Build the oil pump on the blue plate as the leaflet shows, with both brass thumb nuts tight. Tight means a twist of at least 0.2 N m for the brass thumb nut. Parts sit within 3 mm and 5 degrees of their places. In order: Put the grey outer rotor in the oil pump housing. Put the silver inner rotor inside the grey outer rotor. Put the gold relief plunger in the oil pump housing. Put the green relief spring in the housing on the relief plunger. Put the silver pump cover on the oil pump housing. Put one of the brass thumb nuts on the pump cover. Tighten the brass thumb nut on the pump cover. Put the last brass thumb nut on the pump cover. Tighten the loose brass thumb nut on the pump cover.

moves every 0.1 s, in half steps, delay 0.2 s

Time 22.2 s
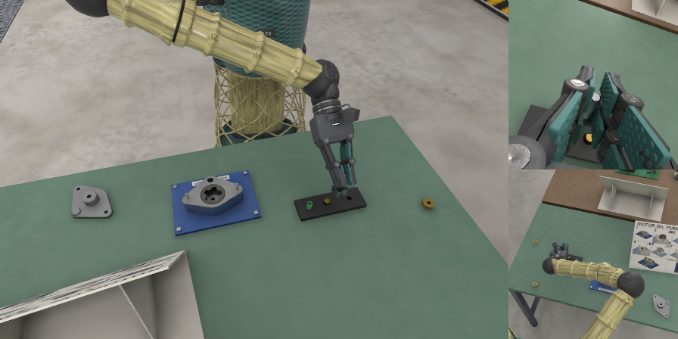C551 R545637355520557420403500476009e425551403

R398476484500506500500
R397482491500506500500
R396486495500508500500
R396492502500508500500
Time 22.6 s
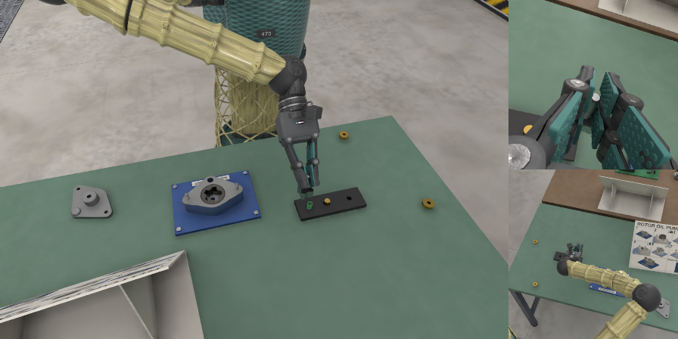C551 R523632351516556419402500480009e405548410

R398496506500506500500
R399500514500506500500
R400504518501506502500
R404510522501506502500
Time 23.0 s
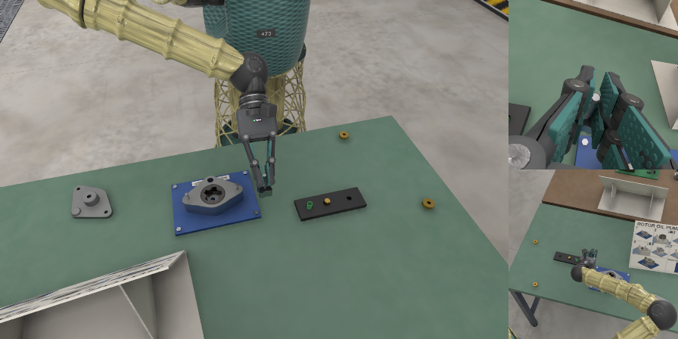C551 R500630350513556418401500485009e384549420

R412516526500506500500
R428524524498506501500
R446530520
R470534511
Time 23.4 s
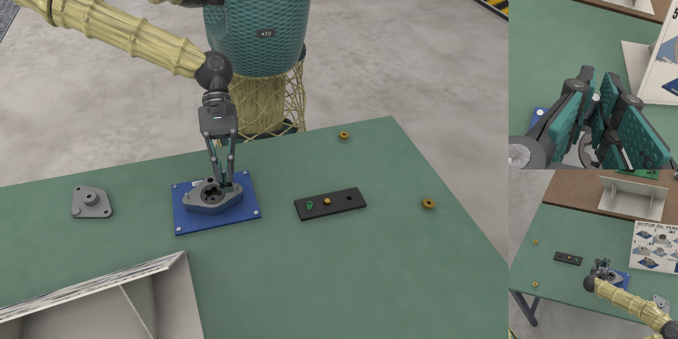C551 R479632355509556418401500489009e366553431

R489530504
R498522501
R500512500
hold
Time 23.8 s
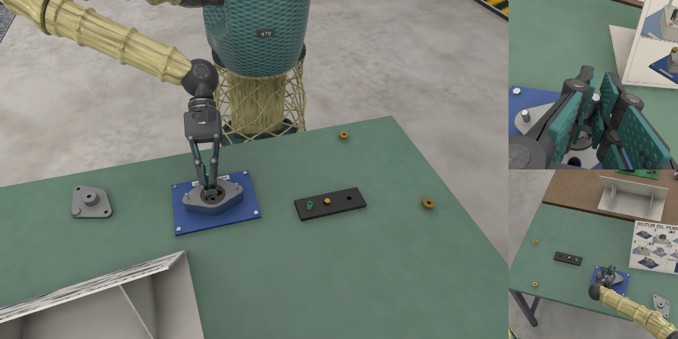C551 R471639358508556417400500490009e360558435

hold
R503498501
R504498500
hold
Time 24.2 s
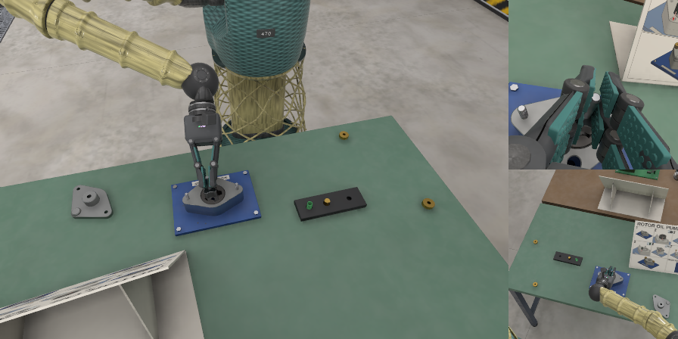C551 R471640358508556417400500490009e360559435

R503500501500502500500
hold
hold
R501500504
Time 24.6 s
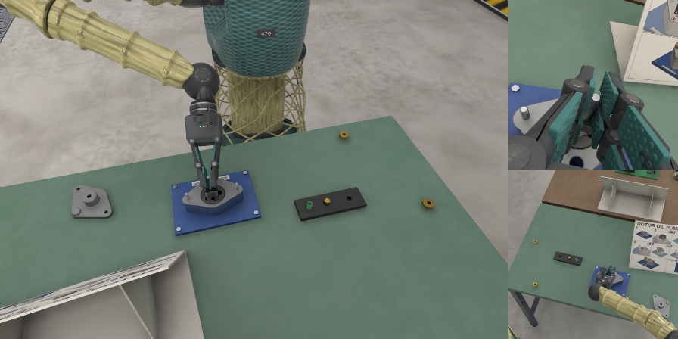C551 R472640358507556417400500491009e361559434

R501504504500502500500
R501506502
R500508500
R500510500
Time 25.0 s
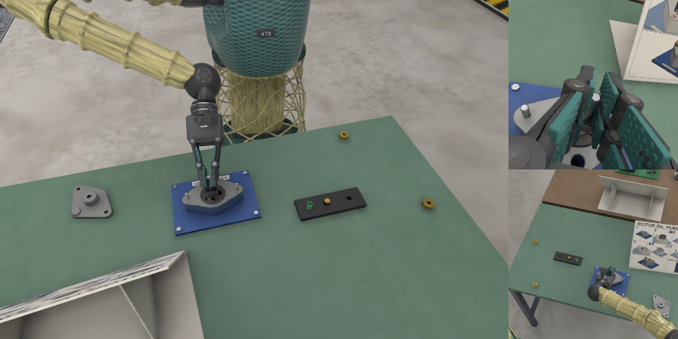C551 R472641358506556417400500492009e361559433

R500512500
R503516501
R503514501
R501514502
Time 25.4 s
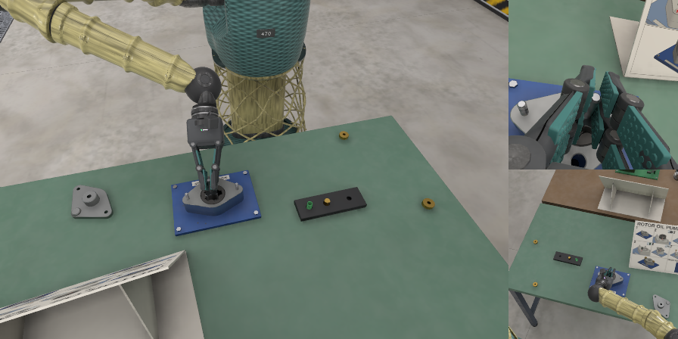C551 R472644358506556417400500492009e361560433

R500512500
R502508499
R503502501
hold
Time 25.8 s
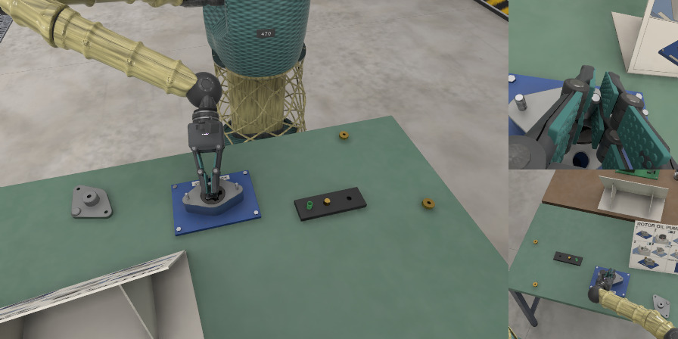C551 R472647358506556417400500492009e362562431

hold
R501500502502500499517
R503500501
hold
R500498500
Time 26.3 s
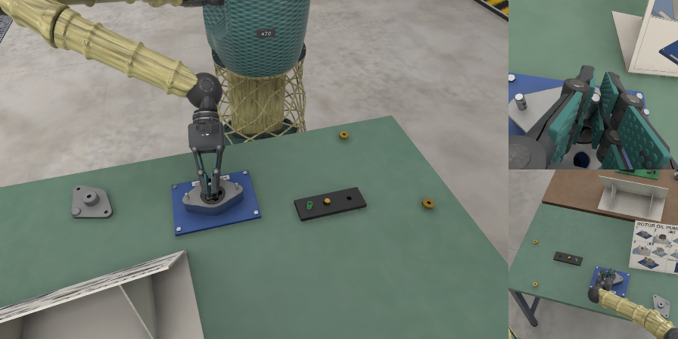C551 R472647358506556417400499492009e362562431

hold
hold
hold
R500496500
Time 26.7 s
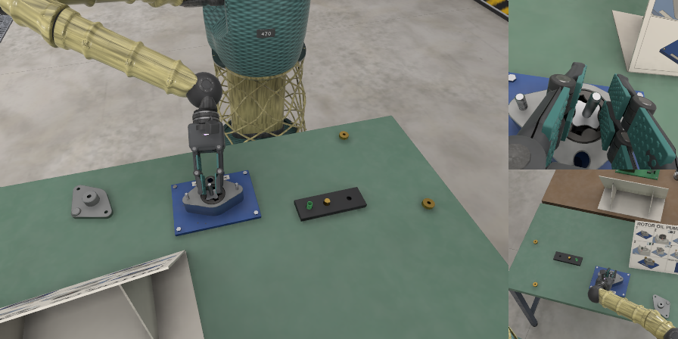C551 R472647358506556418400500492026e362562431

R501490502
R503478508
R510470516
R524468525500498500500
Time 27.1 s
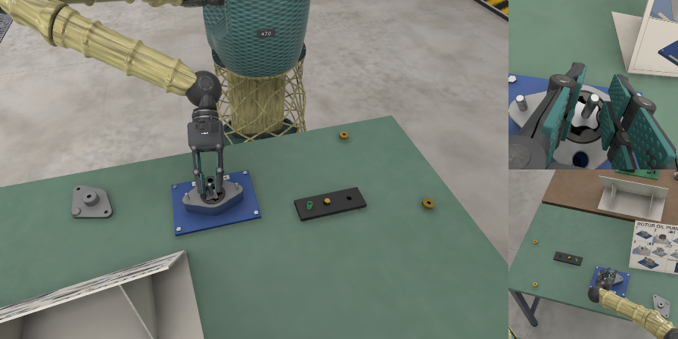C551 R472646358506556418400500492026e362562432

R541470530500496500503
R561480533500494500500
R581488534500494500512
R596494529500494500500
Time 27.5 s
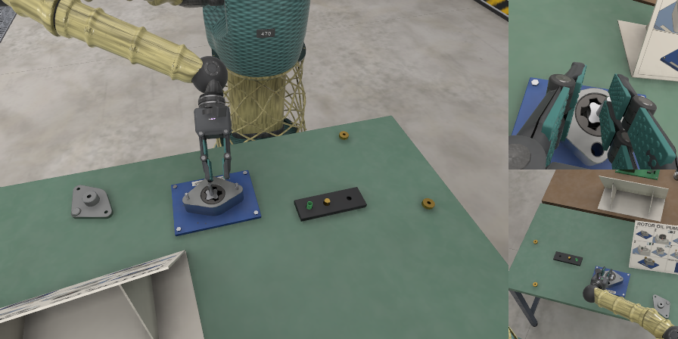C551 R478639364508556418401500490029e364558432

R603498524500492500513
R602500516500492500500
R599502508500492500513
R596506499500492500500
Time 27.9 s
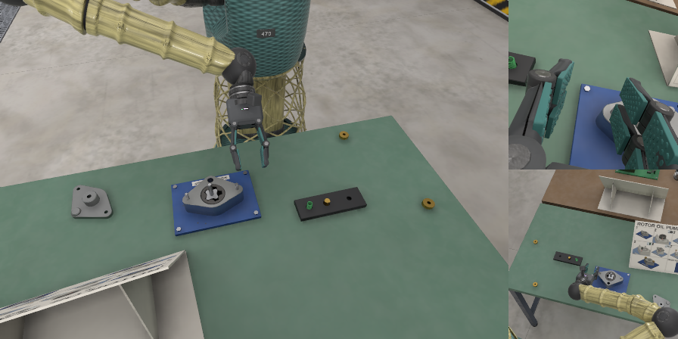C551 R499638370513556418401500485052e380553421

R595506493500492500507
R591508486500492500500
R589510480500492500500
R581512477500494500500
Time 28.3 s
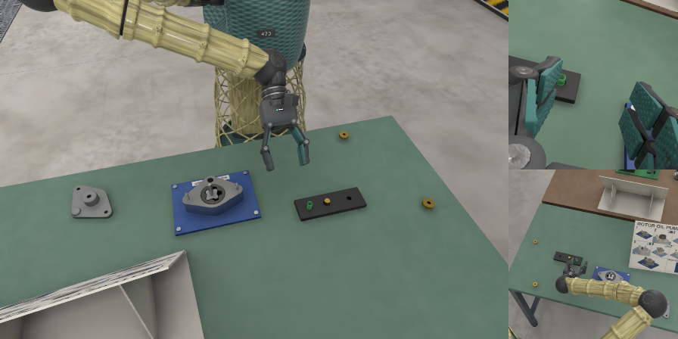C551 R519639369517556419402500480069e400552410

R573516473500494500500
R558518477
R540516481499496498504
R521514488
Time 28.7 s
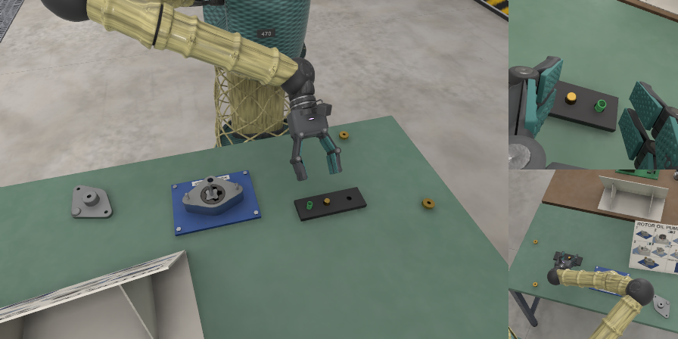C551 R536643364520557420403499476069e416554404

R507512495500498500497
hold
hold
hold
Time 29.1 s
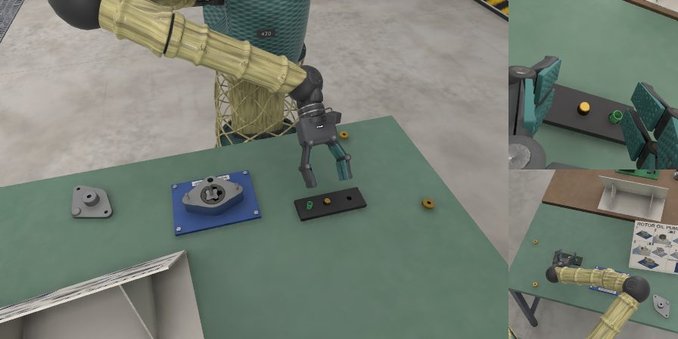C551 R541646362521557420403500474070e421557401

R497500499
hold
hold
hold
R503504497500500500493
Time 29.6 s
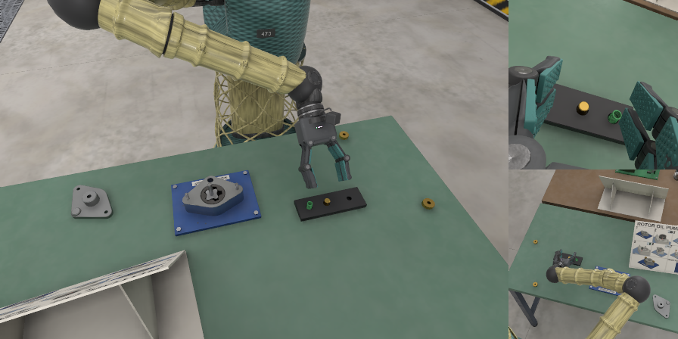C551 R540646362521557420403500474070e421557402

R504510492500500500474
R505520485
R508528480500500500477
R506530481
R503528484
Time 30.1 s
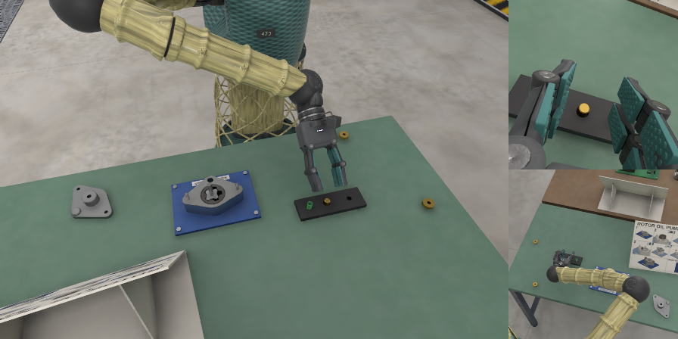C551 R541648360521557420403500474043e422559401

R501524491
R501520497
R502514499
R500508500500500500503
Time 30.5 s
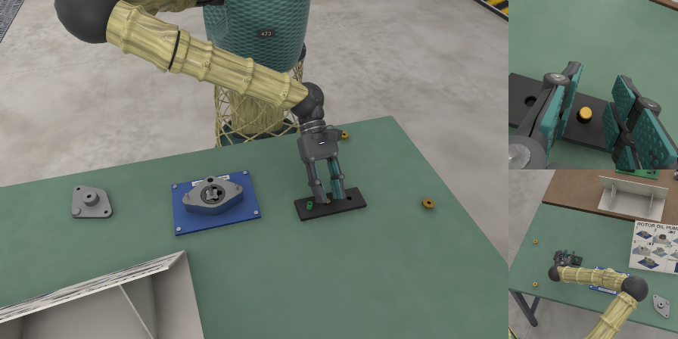C551 R542654357521557420403500474033e423563399

R500504500500500500503
R500500500500500500503
R501500502500500500471
hold
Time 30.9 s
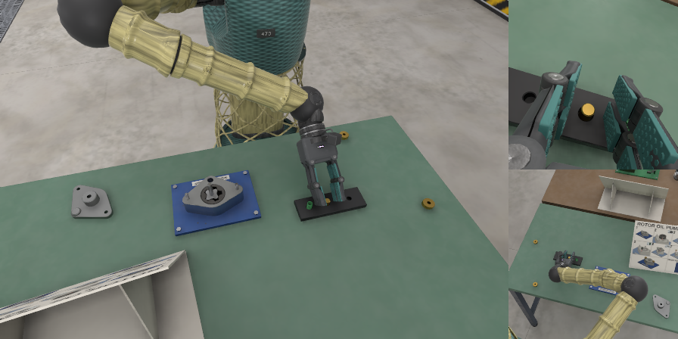C551 R542656357521557420403500474036e424565399

R503500501
R499500498
hold
R500500500
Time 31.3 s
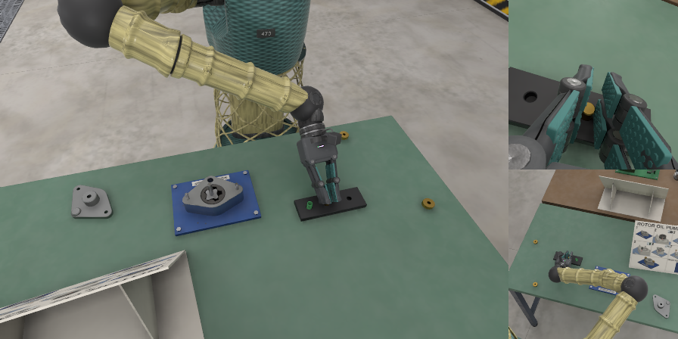C551 R542656357521557420403500474013e424565399

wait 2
R500496500
R500490500
R500480500
R496470501
